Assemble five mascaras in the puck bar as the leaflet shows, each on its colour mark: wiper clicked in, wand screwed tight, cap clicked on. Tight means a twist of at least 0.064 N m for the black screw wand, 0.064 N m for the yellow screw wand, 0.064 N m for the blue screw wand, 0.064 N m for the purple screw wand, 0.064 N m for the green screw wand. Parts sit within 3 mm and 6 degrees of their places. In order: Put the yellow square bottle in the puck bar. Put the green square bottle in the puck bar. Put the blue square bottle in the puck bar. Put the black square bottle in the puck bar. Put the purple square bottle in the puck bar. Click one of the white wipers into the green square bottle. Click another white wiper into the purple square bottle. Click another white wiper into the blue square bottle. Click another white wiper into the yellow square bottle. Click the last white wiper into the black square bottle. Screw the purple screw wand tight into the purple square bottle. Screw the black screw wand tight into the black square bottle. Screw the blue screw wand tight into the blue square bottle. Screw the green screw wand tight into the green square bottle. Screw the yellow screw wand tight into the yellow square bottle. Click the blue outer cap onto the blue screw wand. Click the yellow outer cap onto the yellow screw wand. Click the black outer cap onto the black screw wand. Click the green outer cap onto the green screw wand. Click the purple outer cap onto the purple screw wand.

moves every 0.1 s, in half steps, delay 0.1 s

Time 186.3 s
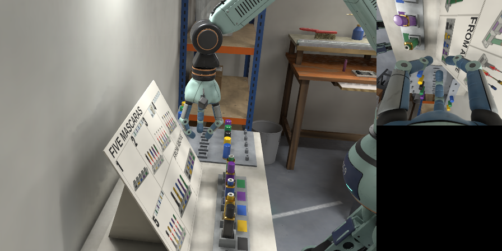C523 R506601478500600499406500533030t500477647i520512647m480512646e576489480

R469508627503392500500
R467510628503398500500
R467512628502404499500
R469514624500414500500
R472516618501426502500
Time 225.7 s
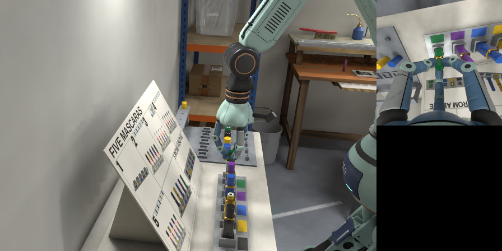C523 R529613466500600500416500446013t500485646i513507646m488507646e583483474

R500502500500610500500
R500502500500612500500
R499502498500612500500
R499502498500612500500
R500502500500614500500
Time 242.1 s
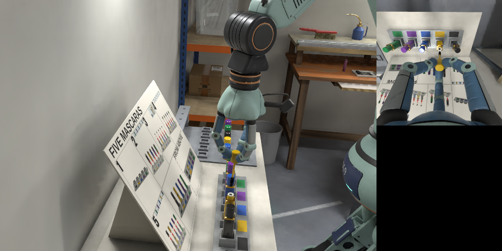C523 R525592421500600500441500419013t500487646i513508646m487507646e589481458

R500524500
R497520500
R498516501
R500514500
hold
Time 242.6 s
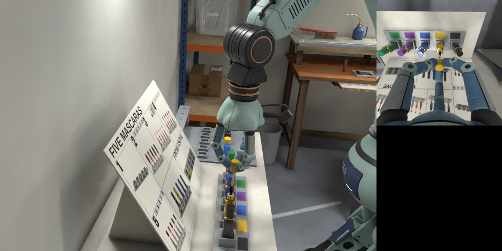C523 R525596422500600500441500419013t500487646i513508646m487507646e587483457

R500502500
R500500500
hold
R500502500500496500500
R498506501500470500500
R498512501500438500500
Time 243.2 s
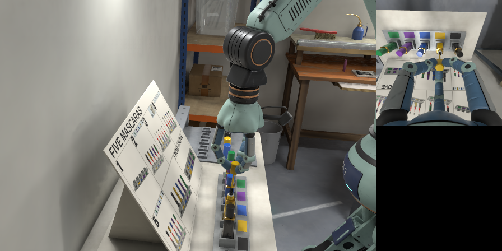C523 R525597422500600500449500414013t500487646i513508646m487507646e587483457

R497518502500410500500t500509495i488494493m513493492
R496522501502392499500t500511494i486493492m515492491
R496524501502388499500t500512494i484492491m517491490
R497524500500386500500t500513494
R497522500500386500500i484491490
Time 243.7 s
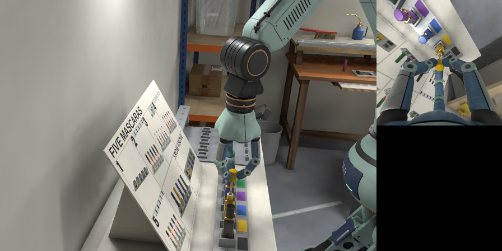C523 R524603422500600500541500409013t500487646i513508646m487508646e584486456

R498522497500384500500
R498522497500386500500
R499522498500386500500
R500522497500394500500
R500522497500412500500
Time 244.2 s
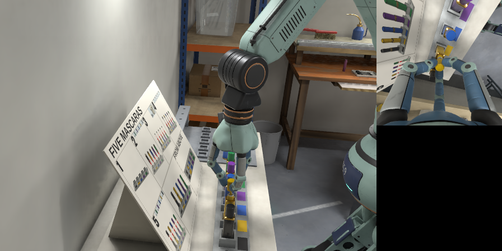C523 R524609421500600500600500490013t500487646i513508646m487508646e581489454

R502520499500446500500
R501518502500484500500
R501512502500520500500t500510494i486493492m515492491
R503504500500550500500t500508496i488495494m512493494
R503502500500580500500t500509496m513492493
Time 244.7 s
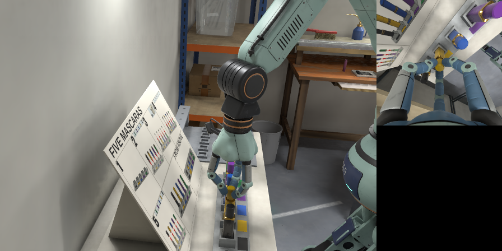C523 R524613421500600500600500496013t500487646i513507646m487508646e579490453

R502502499500602500500t500510495i485494492m514491492
R500502500500612500500t500512494i484493491m516490490
R500502500500616500500i483492490m517490489
R500502500500614500500
R502502499500616500500
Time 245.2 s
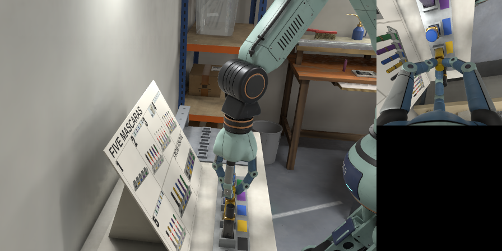C523 R524613421500600500550500413013t500487646i513508646m487508646e579490453

R500502500498616501500
R500502500498614501500
R500502500500614500500
R499502498500614500500
R499502498500614500500
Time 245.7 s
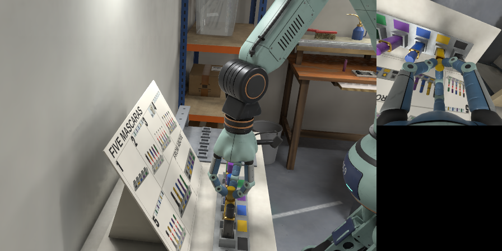C523 R524613421500600500448500415013t500487646i513507646m487508646e579490453

R500502500498614501500
R500502500498614501500
R500502500500616500500
R497502500500614500500
R498502501500614500500
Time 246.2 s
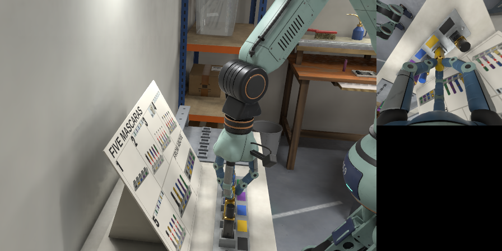C523 R524613421500600500401500515013t500487646i513507646m487508646e579490453

R500502500500614500500
R500502500501614502500
R500502500501614502500
R501502502498614501500
R500502503498614501500
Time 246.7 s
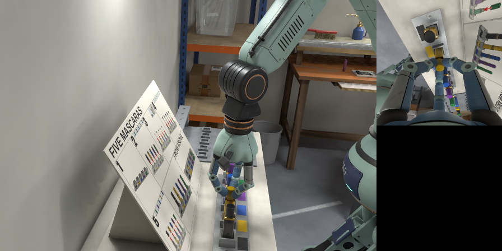C523 R524613421500600500456500590012t500487646i513507646m487508646e579490453

R498502501500614500500
R500502500500612500500
R500502500500610500500
R500502500500590500500
R500502500502566499500t500509496i487495494m513492493
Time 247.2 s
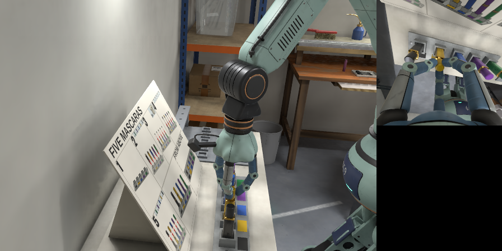C523 R524613421500600499551501586013t500487646i513507646m487508646e579490453

R500502500502534499500t500503499i495498498m505497498
R500502500500512500500t500499500i501500500m499501500
Rt500497500i503502500m497502500
R501502502t500495500i504503500m496502500
Ri503502500
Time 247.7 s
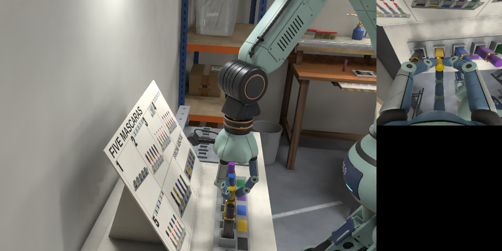C523 R524613421500600500564500576021t500483646i516509646m484510646e579491453

Rt500496500
hold
R500498500500494500500t500498500i501501500
R500498500500476500500m499500500
R500498500500452500500t500499500
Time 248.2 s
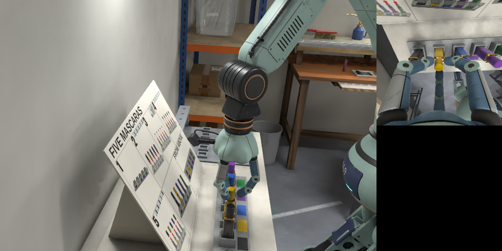C523 R524613421500600500554500584025t500479646i518511646m482510646e579490453

R500498500500422500500
R500498500500400500500
R500500500500392500500
R500500500500390500500
R500500500500388500500
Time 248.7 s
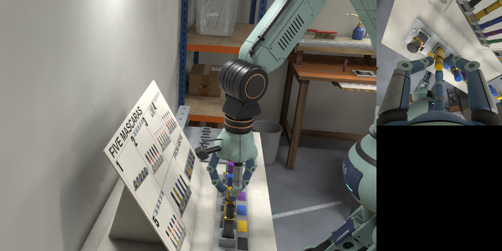C523 R524613421500600500474500596026t500479646i518511646m482510646e579490453

R500500500500388500500
R500500500502388499500
R500500500502388499500
R500502500500388500500
R500502500499388498500
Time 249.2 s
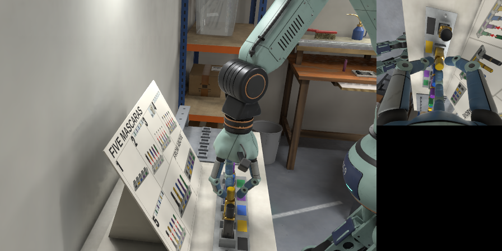C523 R524613421500600500403500525026t500479646i518511646m482510646e579490453

R500500500500388500500
R500500500500388500500
R500500500502388499500
R499500498502388499500
R499500498500388500500
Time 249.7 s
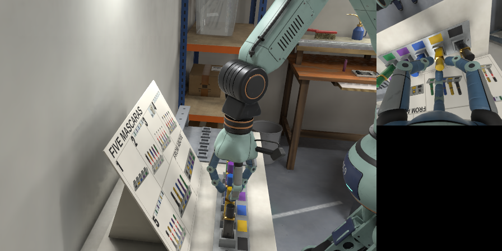C523 R524613421500600500430500429026t500479646i518511646m482510646e579490453

R500500500500388500500
R501500502500388500500
R500500500502392499500t500504500i497498500m504498500
R500500500502412499500
R500500500500436500500t500504500m504498500
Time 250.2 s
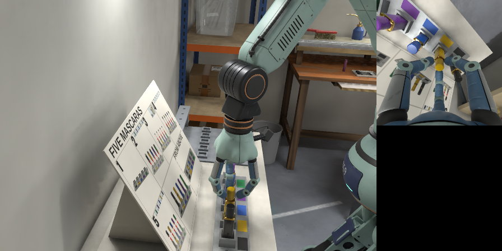C523 R524613421500600500520500402021t500482646i516510646m484509647e579490453

R500500500500466500500t500504500i497498500m504498500
R500500500500488500500t500504500i497498500m504498500
Rt500504500i497498500m504498500
Rt500502499i497498498m504498498
R500500500500506500500t500507496i490494494m510494494
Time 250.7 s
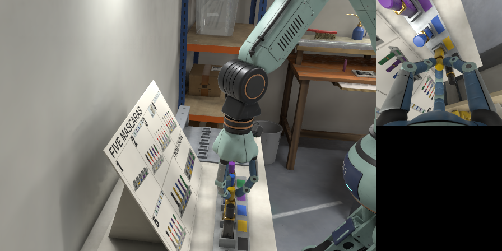C523 R524613421500600500535500406015t500485647i514509647m487508647e579490453

R500502500500524500500t500512493i484491490m516491489
R500504500500548500500t500513493i483491490m517490489
R500504500500578500500
R500502500500600500500m515490491
R502502499500608500500
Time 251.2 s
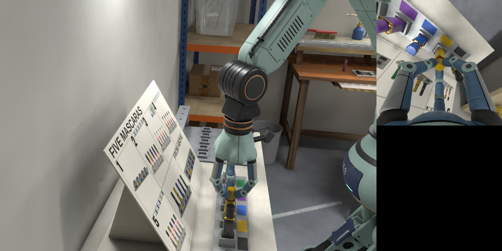C523 R524613421500600500471500404013t500486646i513508646m488507646e579491453

R500502500500612500500
R500502500498614501500
R500502500498612501500
R500502500500612500500
R500502500500612500500
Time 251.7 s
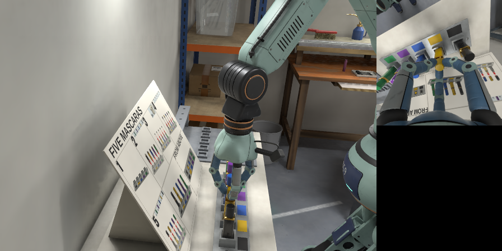C523 R524613421500600500405500468013t500486646i513508645m488507646e579491453

R500502500500612500500
R500502500500612500500
R500502500501610502500
R500502500500610503500
R500502500498612501500
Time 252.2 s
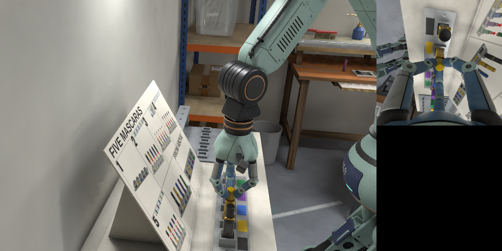C523 R524614421500600500424500565013t500486646i513508645m488507646e579491453

R500502500500614500500
R500502500500614500500
R500502500500612500500
R498502501501612502500
R498502501501608502500
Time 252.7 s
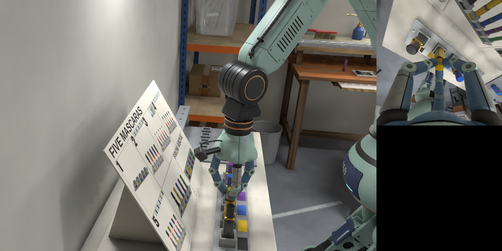C523 R524614421500600500520500598013t500486646i513508645m488507646e579491453

R500502500500586500500
R500502500500564500500t500509496i488493494m512493493
R500502500500536500500t500503499i496498498m504497498
Rt500499500i501501500m499500500
Rt500497500i503502500m497501500
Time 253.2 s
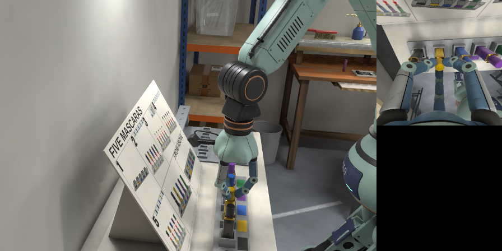C523 R524614421500600500564500577015t500485646i514508646m487508646e579491453

Rt500496500i503502500m496502500
hold
Rt500498500m497502500
Rt500498500
R500498500500496500500t500498500i501501500m498501500
